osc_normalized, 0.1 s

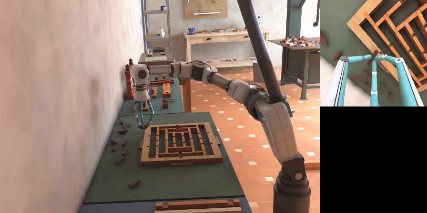R 696 -321 82, 1 -2 -100, -34 94 -2, 5, tips 0 -14 199, 5 5 197, -4 5 197. Base. Camera 549 1380 710, 3 -96 -29, -100 -1 -6

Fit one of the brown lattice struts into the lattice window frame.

[-0.146, 0.032, 0.001, -0.003, 0.000, -0.069, 0.83, 0.000, 0.000, 0.000, 0.000, 0.000, 0.000, 0.000, 0.000, 0.000, 0.000, 0.000, 0.000]
